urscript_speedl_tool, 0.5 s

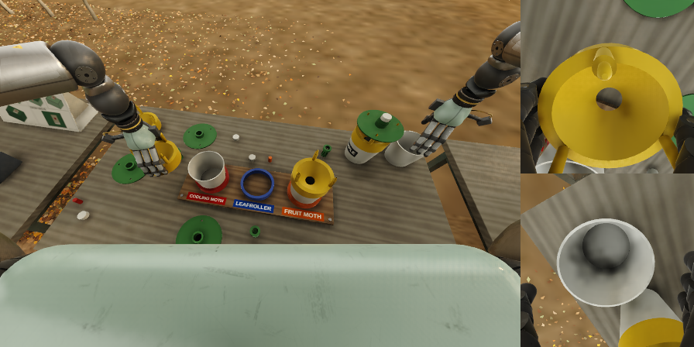R 597 486 438, -1 100 0, -51 0 -86, 126, tips 0 -83 140, 23 82 142, 0 82 142, -23 82 142. L -352 496 352, 0 100 0, -17 0 99, 126, tips 0 78 143, 23 -64 146, 0 -67 146, -23 -63 146. Base. Head 0 60. Camera 627, 0 87 50, 100 0 0

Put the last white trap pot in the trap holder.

speedl(in_tool([-0.001, 0.001, 0.093, 0.01, 0.02, 0.00]), a=5) # right
rq_move(0) # right
set_thumb([0.000, 0.011, 0.008]) # right
set_index([0.000, -0.016, 0.010]) # right
set_middle([0.000, -0.016, 0.010]) # right
set_ring([0.000, -0.019, 0.009]) # right
speedl(in_tool([-0.095, -0.036, -0.121, -0.03, 0.01, 0.00]), a=5) # left
rq_move(28) # left
set_thumb([0.000, 0.000, 0.000]) # left
set_index([0.000, 0.000, 0.000]) # left
set_middle([0.000, 0.000, 0.000]) # left
set_ring([0.000, 0.000, 0.000]) # left
set_base([0.000, 0.000, 0.000])
set_head([0.00, 0.00])
